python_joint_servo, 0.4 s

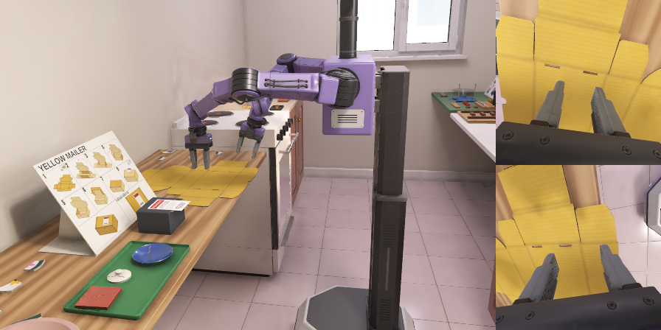R joints 99 35 62 117 -92 -78 24, 465 -97 930, 32 -2 -95, -95 4 -32, 60. L joints 100 19 58 70 -47 -80 -26, 592 123 938, -1 1 -100, 100 -4 -1, 40. Torso joints 822. Base. Camera 29 1652 1439, 23 -93 -30, -97 -22 -5
right.servo_j([1.726, 0.609, 1.085, 2.041, -1.606, -1.360, 0.415])
right.gripper.move(0.060)
left.servo_j([1.737, 0.334, 1.010, 1.217, -0.825, -1.390, -0.456])
left.gripper.move(0.040)
torso.move(0.822)
base.move(0.000, 0.000, 0.000)

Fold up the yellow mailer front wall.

right.servo_j([1.640, 0.408, 1.038, 2.071, -1.833, -1.443, 0.769])
right.gripper.move(0.051)
left.servo_j([1.558, 0.149, 1.007, 0.972, -0.877, -1.296, -0.507])
torso.move(0.819)
